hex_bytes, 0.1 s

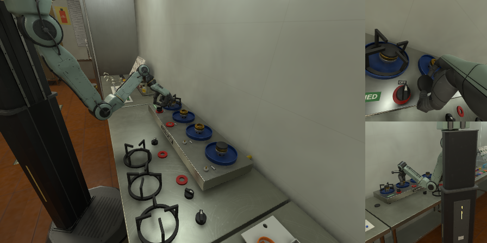R -115 459 1047, -1 100 0, 99 1 -10, 30, tips 21 23 131, 22 90 131, 8 54 76, -13 52 68. Base. Camera 603, 2 48 88, 100 -4 0

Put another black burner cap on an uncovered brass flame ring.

7C59297E28017F578ADFA800800800800800800800800800800800800800800800
